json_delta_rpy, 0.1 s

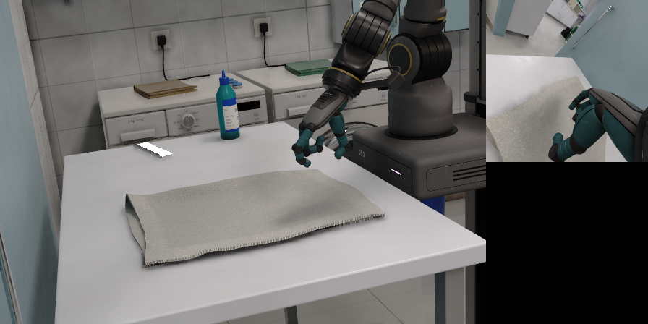R 383 265 83, 0 -3 -100, 97 24 0, 31, tips 13 9 92, 13 70 92, 5 36 62. Camera 722 1164 374, -22 -94 -28, -96 25 -10

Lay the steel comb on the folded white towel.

{"arm": {"position": {"x": 16.7, "y": -16.8, "z": 1.3}, "grip": 0.31, "thumb": {"thumb_x": 0.0, "thumb_y": 6.0, "thumb_z": -2.4}, "index": {"index_x": 1.0, "index_y": -6.9, "index_z": -3.1}, "middle": {"middle_x": 0.1, "middle_y": 0.5, "middle_z": -2.6}}}
